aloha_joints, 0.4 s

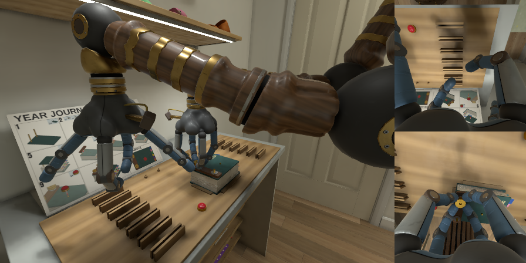R joints -23 19 -12 82 4 -100 161, 586 75 893, -1 0 -100, -59 -81 0, 21, tips 0 -20 178, 21 0 178, 0 20 178, -20 0 179. L joints -18 11 33 103 -7 -112 -62, 586 334 956, -1 0 -100, -71 71 1, 38, tips 0 29 163, 146 0 158, 0 -29 163, -146 0 157. Torso joints 578. Base. Camera 249 504 1168, 59 -75 -30, -79 -61 -1
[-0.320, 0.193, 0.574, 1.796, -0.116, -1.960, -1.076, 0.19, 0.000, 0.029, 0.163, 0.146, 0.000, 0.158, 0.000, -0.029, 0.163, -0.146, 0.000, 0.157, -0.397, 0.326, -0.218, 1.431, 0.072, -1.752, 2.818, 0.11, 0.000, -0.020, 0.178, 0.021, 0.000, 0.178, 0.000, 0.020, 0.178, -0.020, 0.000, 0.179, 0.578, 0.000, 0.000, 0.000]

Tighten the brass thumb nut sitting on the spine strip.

[-0.320, 0.193, 0.574, 1.796, -0.117, -1.960, -1.076, 0.19, 0.000, 0.029, 0.163, 0.146, 0.000, 0.158, 0.000, -0.029, 0.163, -0.146, 0.000, 0.157, -0.359, 0.329, -0.271, 1.433, 0.085, -1.751, 2.480, 0.13, 0.000, -0.022, 0.178, 0.023, 0.000, 0.178, 0.000, 0.023, 0.178, -0.022, 0.000, 0.178, 0.578, 0.000, 0.000, 0.000]
